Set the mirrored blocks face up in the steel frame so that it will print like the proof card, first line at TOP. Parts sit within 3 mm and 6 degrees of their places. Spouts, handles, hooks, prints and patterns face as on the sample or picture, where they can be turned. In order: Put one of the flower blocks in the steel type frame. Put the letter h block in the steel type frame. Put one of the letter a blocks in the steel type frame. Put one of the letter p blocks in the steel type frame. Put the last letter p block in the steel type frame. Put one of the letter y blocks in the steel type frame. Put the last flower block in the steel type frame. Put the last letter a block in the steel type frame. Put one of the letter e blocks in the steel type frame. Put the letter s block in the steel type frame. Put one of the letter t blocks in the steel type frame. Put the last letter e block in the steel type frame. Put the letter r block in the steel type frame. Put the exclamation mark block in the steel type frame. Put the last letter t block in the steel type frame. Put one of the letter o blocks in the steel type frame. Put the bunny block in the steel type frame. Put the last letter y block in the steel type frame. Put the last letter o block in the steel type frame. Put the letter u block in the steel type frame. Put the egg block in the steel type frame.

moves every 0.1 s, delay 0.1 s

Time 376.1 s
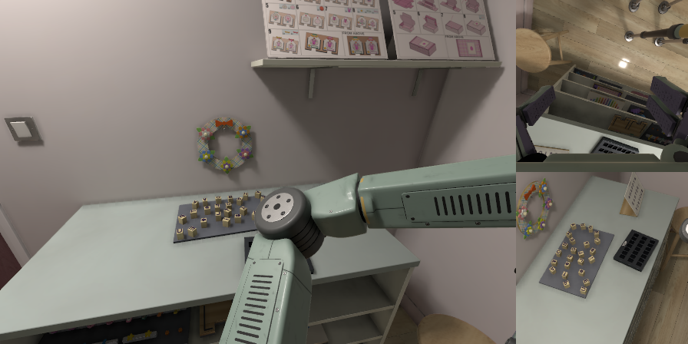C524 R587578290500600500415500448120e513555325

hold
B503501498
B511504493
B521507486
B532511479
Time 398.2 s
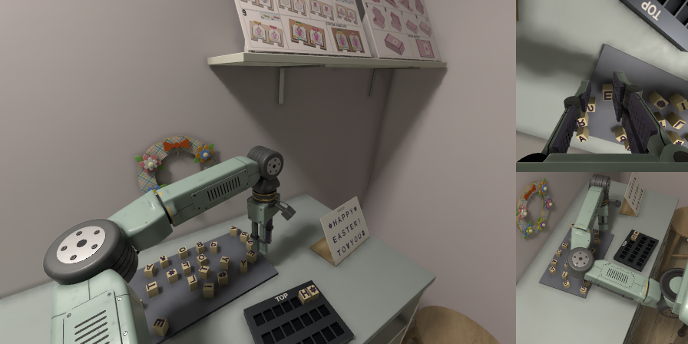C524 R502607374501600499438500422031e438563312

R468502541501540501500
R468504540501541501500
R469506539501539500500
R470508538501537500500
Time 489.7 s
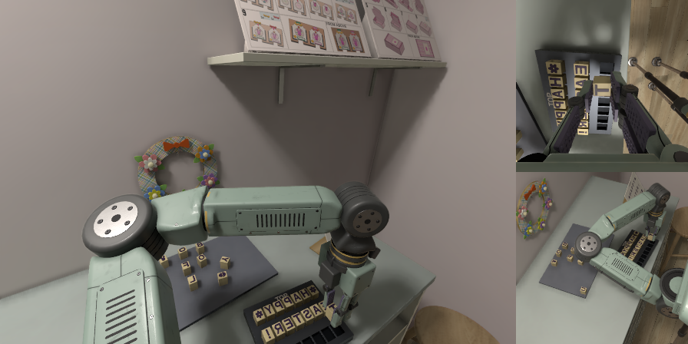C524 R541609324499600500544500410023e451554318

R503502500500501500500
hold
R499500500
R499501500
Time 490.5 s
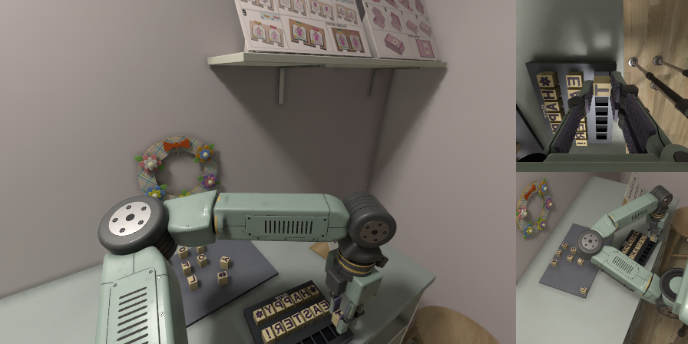C524 R543614323500600500541500409023e453556320

R500510500
R500509500
R500508500
R500506500
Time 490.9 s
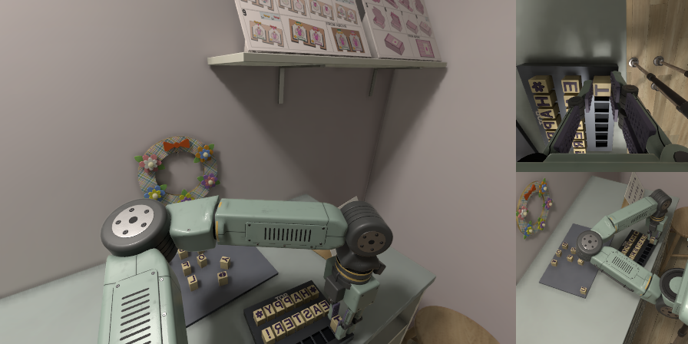C524 R543618323500600500541500409023e453558320

R500503500
hold
hold
R500500500500500500510
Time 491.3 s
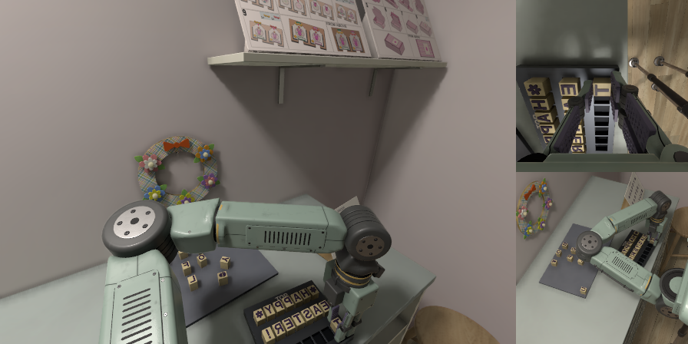C524 R543620323500600500541500409023e453559320

R500500500500500500507
hold
hold
R500498501
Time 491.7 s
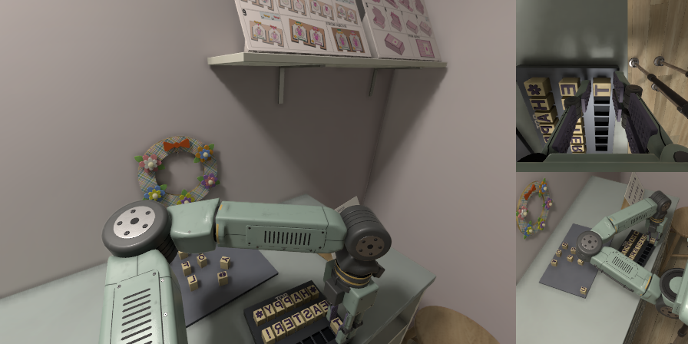C524 R543620323500600500541500409031e453559320

R499490501
R496482502
R480479511500498500500
R463481520500496500500
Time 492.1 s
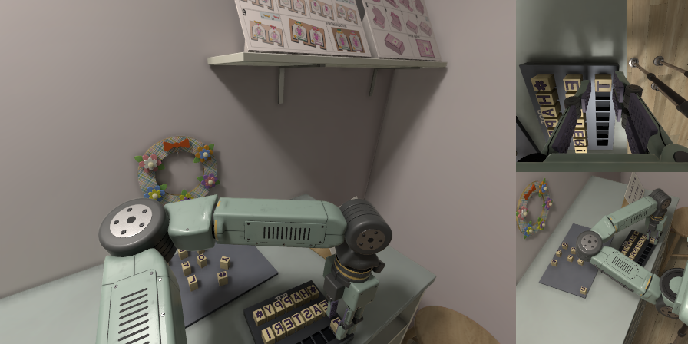C524 R543616324500600500541500409031e452557319

R451486527500495500500
R446490529500495500500
R445494530500495500500e463512475
R446496530500495500500e469511476
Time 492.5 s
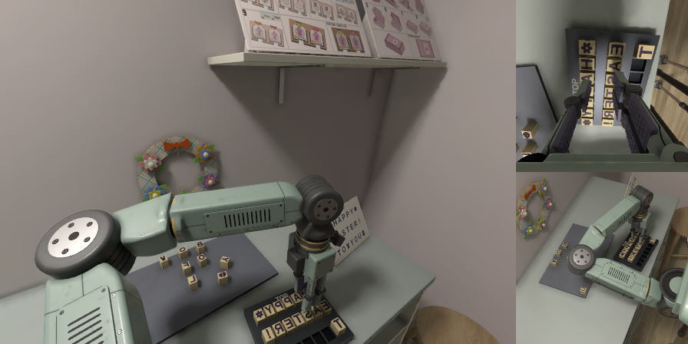C524 R523609335500600500547500412031e436558309

R445498530500495501500e473507476
R445499530500494501500e477507478
R446500530500494501500
R445502531501495501500
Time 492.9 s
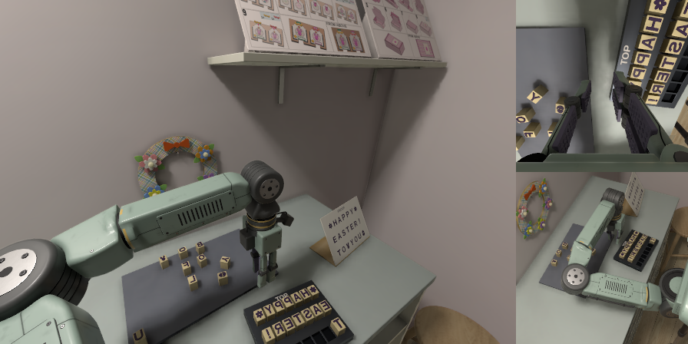C524 R499607348501600500554499416031e424562299

R446503530501495501500e488500484
R445504530500494501500e492490485
R448506529500495501500e495493490
R454508525501496501500
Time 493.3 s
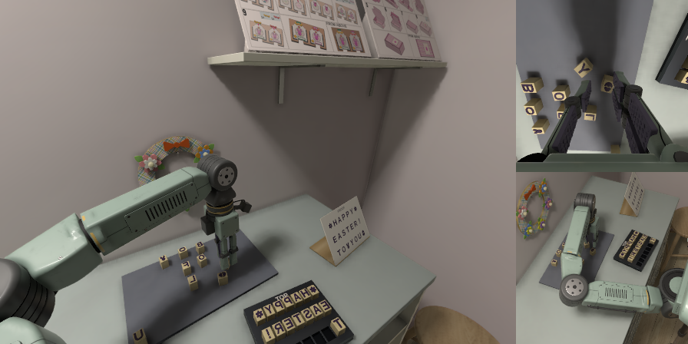C524 R474609361500600499561499421031e418562292

R465511519501497500500
R479511512501498500500
R492507506
hold
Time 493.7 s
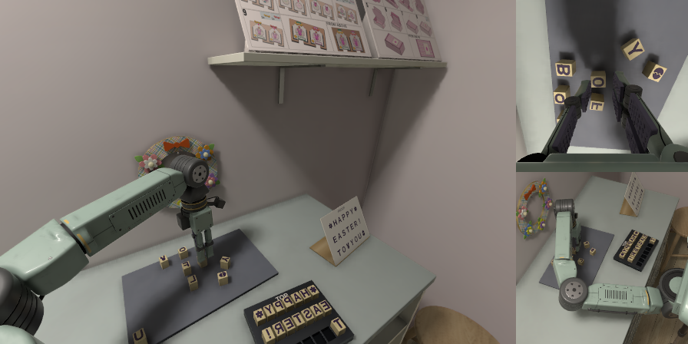C524 R459613369501600500565499424031e417564290

hold
hold
R501507500500499501500
R501513500
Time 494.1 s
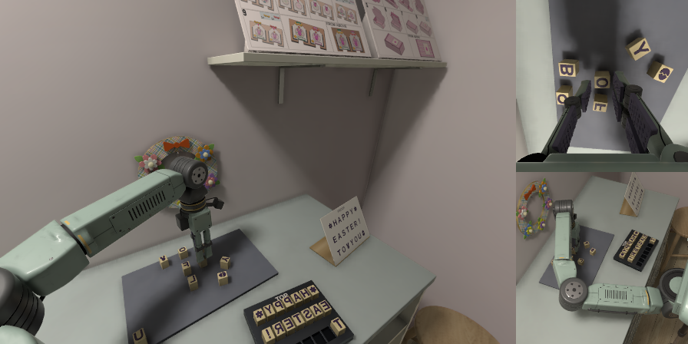C524 R458613370500600500565500424031e417564290

R501514500500499500500
R500511499
R500507499
R500503500500500500469
